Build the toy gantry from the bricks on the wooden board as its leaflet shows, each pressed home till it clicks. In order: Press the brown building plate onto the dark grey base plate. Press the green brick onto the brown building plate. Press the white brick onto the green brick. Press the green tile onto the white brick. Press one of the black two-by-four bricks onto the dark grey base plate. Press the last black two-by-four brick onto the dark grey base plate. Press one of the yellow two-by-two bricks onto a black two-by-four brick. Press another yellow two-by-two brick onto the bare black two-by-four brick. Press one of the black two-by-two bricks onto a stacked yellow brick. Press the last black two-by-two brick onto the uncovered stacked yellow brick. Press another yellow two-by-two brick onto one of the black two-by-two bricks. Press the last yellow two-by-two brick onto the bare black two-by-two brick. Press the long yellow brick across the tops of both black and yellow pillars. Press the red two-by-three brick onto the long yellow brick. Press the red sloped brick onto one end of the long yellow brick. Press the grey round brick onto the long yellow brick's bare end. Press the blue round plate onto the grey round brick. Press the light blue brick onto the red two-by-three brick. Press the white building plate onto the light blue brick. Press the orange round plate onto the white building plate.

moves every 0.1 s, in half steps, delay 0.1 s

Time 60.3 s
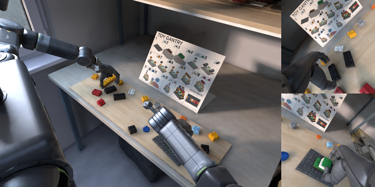C539 R536662376497600506581499559016t517525607i518567608m506544567r490541559l478540554e547606285 L459663471500600500417500444071t515496624i524410625m507410625r490460566l478461559e374578434

R499508498
hold
hold
hold
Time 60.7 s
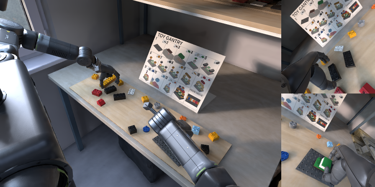C539 R536663376497600506581499559016t516525606i517568607m506544567r490541559l478540554e546606285 L459663471500600500417500444071t515496624i524410625m507410625r490460566l478461559e374578434

Rt499501499i500498499
R499500498t499500500i500499500
Rt500499500i500501500
R501500497t500498500i500502500
R501498497t500497500i500503500
R501494497t500497500i500503500
R499488498i499503500m500500503r500500502l500500502
R499486498m500500505r500498503l501498503
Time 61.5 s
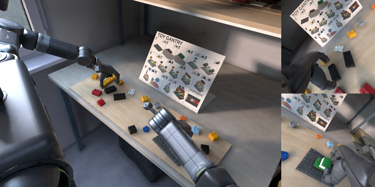C539 R536663376497600506581499559020t516522606i517570608m506544567r490541559l478540554e547606285 L459663471500600500417500444071t515496624i524410625m507410625r490460566l478461559e374578434

Rm500500506r500498503
Rr500499503l501499503
Rm500500503l500500502
Rr500500502
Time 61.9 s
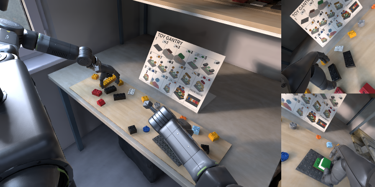C539 R536661376497600506581499559022t516521606i517572608m506544573r490539563l479539557e547606285 L459663471500600500417500444071t515496624i524410625m507410625r490460566l478461559e374578434

Rr500500502l500500501
Rt501506500i501495500r500501502l500500502
R499498498499500498500t501511500i501489500
R499498498497500497500t501511500i501488500
R499496498495500497500i501490500
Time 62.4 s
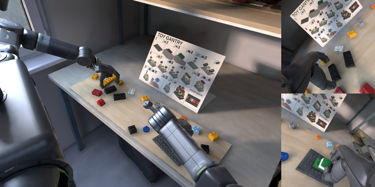C539 R536661376497600505581499559011t517529607i517565608m506544574r491540566l479539560e547606285 L459663471500600500417500444071t515496624i524410625m507410625r490460566l478461559e374578434

Rt500504500
R499498498497500497500t500504500
R499498498497500497500t500496499i500498499
R500498500495500497500t500499498i501494498m500500498r500500498l500501498
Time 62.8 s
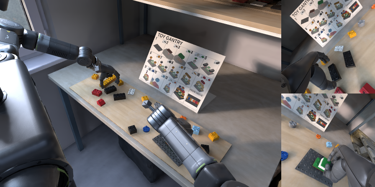C539 R536661376500600502581499559001t517535606i518558608m506544574r490540566l479539560e546605287 L459663471500600500417500444071t515496624i524410625m507410625r490460566l478461559e374578434

R500500500t500501500i500499500m499500500r499500500l500501500
R499504498m500500501
R499508496t500503501m500500501r500500501l500500501
R501510496t501503498i501497498m500500499r500500499l500500499
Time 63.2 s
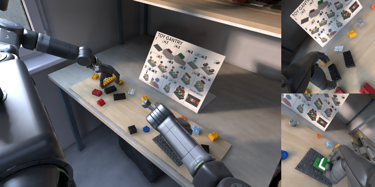C539 R536662377500600500581500559000t517535606i519556607m506543574r490540566l478540560e546605288 L459664471500600500417500444071t515496624i524410625m507410625r490460566l478461559e374578434

R499510496t501507496i501492496m500500497r500500497l501500497
R499514496t501506496i501492496m500500497
R499516496i501496499m500500497r500500497l501501497
R501516496t500501500i500499501m500500497r500500497
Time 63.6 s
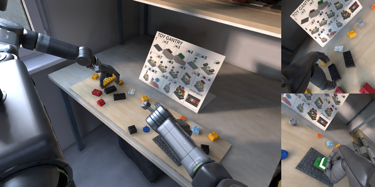C539 R536663377500600501581500559000t518540603i520551604m506543571r490540563l479540557e546606288 L459663471500600500417500444071t515496624i524410625m507410625r490460566l478461559e374578434

R499518496t500500501i500501502m500500497l500500498
R497520497t500499502i499503503m500500497r500500497l500500498e497504503
R496524495t500498502i499504503m500500497l500500498e497504505
R499530496t500497503m500501498r500501498
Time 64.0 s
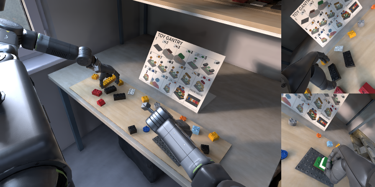C539 R536664376501600502581498559000t518539603i520551603m506543567r490540559l479540554e546606288 L459663470500600500417500444071t515496624i524410625m507410625r490460566l478461559e374577434

R503500501500500500500m500501500r500502500
Rt500498503i499503504
hold
R501504497
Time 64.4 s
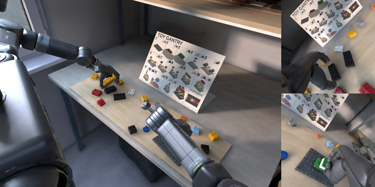C539 R536663377501600502581498559000t518537605i519553605m506544567r490542559l479540553e546606288 L459664471500600500417500444071t515496624i524410625m507410625r490460566l478461559e374578434

Rm500500499
hold
R501502496
R501492496t499498501i499504501m500500502r500499501l500500501 L501510497
R504480494t500494502i499508502r500500502l500499504 L501522496
R528470495500492500500t499491502i498511502m500498505r500499506l500499503 L500528494
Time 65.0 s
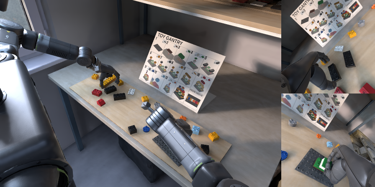C539 R536663377501600502581498559000t518537605i519554606m506544566r490542560l478540554e546606288 L459664471500600500417500444071t515496624i524410625m507410625r490460566l478461559e374578434

R554468492500480500500t500492502i499509501m500498505r500499505 L501524496
R578472487500472500500t500496500m500499504r500498503l500500502 L501518497
R588478485500466500500m500501504r500500502 L501510497
R592484484500462500500m500501502r500500501e516462454 L499504498
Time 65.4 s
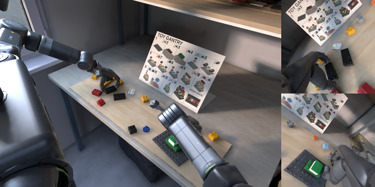C539 R548657375501600501572499570011t518529607i518566608m506543572r490540565l478539557e550599279 L459670470500600500417500444071t515496624i524410625m507410625r490460566l478461559e377579435

R589486487500462500500l501500501e513464464 L499500498
R574488488502468499500l501500501e510470473
R558492489502474499500
R535492492502484499500
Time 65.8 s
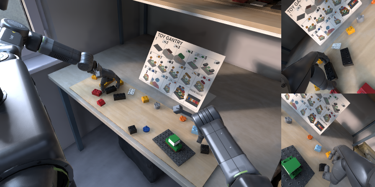C539 R563655373500600501555499584011t518529606i518566608m506543574r490540566l479539559e552594274 L459671470500600500417500444071t515496624i524410625m507410625r490460566l478461559e377579435

hold
hold
hold
hold
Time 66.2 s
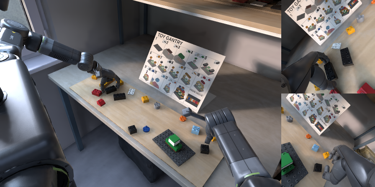C539 R567654373500600502549498587011t518529606i518566608m506543574r490540566l479539559e553593273 L459670470500600500417500444071t515496624i524410625m507410625r490460566l478461559e377579435

hold
hold
R501498496
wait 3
Rt500499501i500501502m500500501
Rt500494508i499508510m499501510
Rt501481517i501522517m498511532
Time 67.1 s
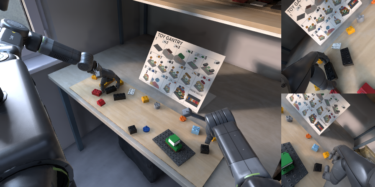C539 R568654373500600502549498587012t518528606i518566608m506543574r490540566l479539559e553593272 L459670470500600500417500444071t515496624i524410625m507410625r490460566l478461559e377579435

Rt499468516i502530514m499540547
Rt498468508i504526506m500553539
Rt498479501i506514501m502546518
Rt498490499i505507500m502529503
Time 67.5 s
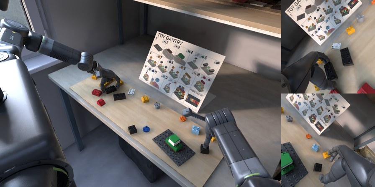C539 R568654373500600502549498587074t517498625i519597626m505577622r490540566l479539559e553593272 L459670470500600500417500444071t515496624i524410625m507410625r490460566l478461559e377579435

Rt499496499i503504499
hold
R505496496500498500500t500505501i500496500m500493500 Lt500495500i500505500m500505500
R520492496500494500500t500511501i500491500m500489500
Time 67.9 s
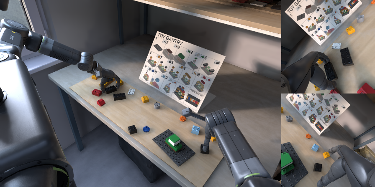C539 R568654373500600502549498587096t515489623i524603625m507605626r490540566l479539559e553593272 L459670470500600500417500444071t515496624i524410625m507410625r490460566l478461559e377579435

R544490492500486500500t500515501i500491500m500489500 Lt500495500i500505500m500505500
R568490488498474501500t499513500m500489500 Lt500495500i500505500m500505500
R582494485498468501500t499511500i500493499m500488500 Lt501500500i500505500m500505500
R585498489500466500500t500505500i500490500m500489500 Lt500496500i500501500m500501500
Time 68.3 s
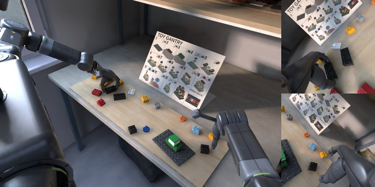C539 R575653372500600501540499592074t515503625i524592626m506592626r490540566l479539559e553591272 L459670470500600500417500444061t515492624i524415625m506416625r490460566l478461559e377579435

R572506489501470497500t500506500i500490500m500495500 L499492496t501486499i499505500m500504499r500499498l501500499
R550512492501478497500i500496500m500497500 L501478496t501475497i499508499m500508498r500500497l501500497
R527512493502488499500t500501500i500501500 L508464487t501474497i499512499m499511498
R511508496500494500500t501508500i500497500m500494499r500500499l500500499 L527454466t501474497i499514499m499514498r500500497
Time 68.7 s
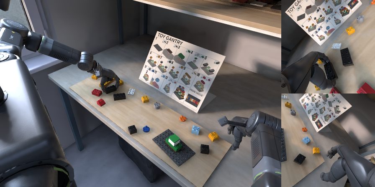C539 R590654370500600501521499598057t515511624i523582626m506583626r490540566l479539559e552593277 L459669470500600500417500444059t515490624i524416625m507416625r490460564l479461558e376578435

Rt500501500i500499500m500499500r499500500l500500501 L544458443t502474496r500500497l500500498
Rt500510499i500494499m500495499r500500499l500500499 L559466425500498500500l500500498
Rt500498500i500500499m500502500r500500501l500500501 L566478415m500513497r500500497l500499498
Ri500501500 L571486411e556500521
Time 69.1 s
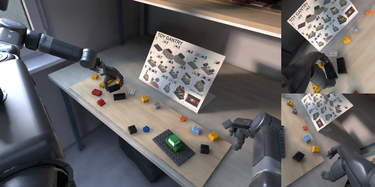C539 R592656370500600501519499598050t515515624i523580626m506579625r490540566l479539559e551595279 L467661461500600500418500443058t515490624i524417625m506417625r490460561l479460555e377578435

L573490410t501474496r500499497l500499498e569498523
L571492411
L571494409500498500500
L569494410r499499499l500499498
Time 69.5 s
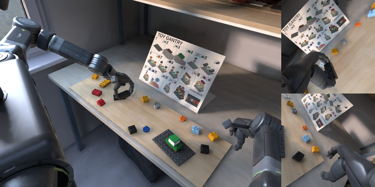C539 R592656370500600501519499598053t515513624i524581625m506581625r490540567l479539560e551594279 L482659443500600500418500443058t515490624i524417625m506417625r490459558l479459553e390578440

L571492411500498500500
L569492411e602512504
L569494411r500498499e609510497
L571494411500498500500e613508492
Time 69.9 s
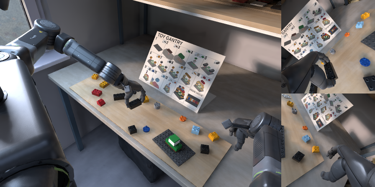C539 R592656370500600501519499598053t515513625i524581626m506581625r490540567l479539560e551594279 L496659426499600500419500442058t515490624i524417625m506417625r490458557l478458551e409581442

L571494411
L570492413
L568498412
L568504414e606516458
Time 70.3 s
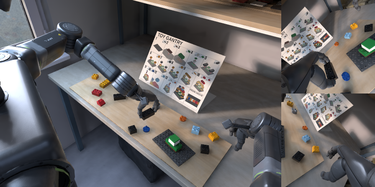C539 R592656370500600501519499598053t515513625i524581626m506581625r490540567l479539560e552594279 L511658408499600500419499441058t515490624i524417625m506417625r490457556l478458551e431584439

L563514418500498500500e599518454
L552524434e580524454
L535534454
L516532478
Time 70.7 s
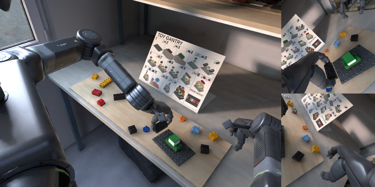C539 R592656369500600501519499598053t515513625i524581626m506581625r490540567l479539560e552594279 L524661392499600500420499440058t515490624i524417625m506417625r490457556l478458551e451588430

L502526493
L496512501
hold
R497496499 L498498501
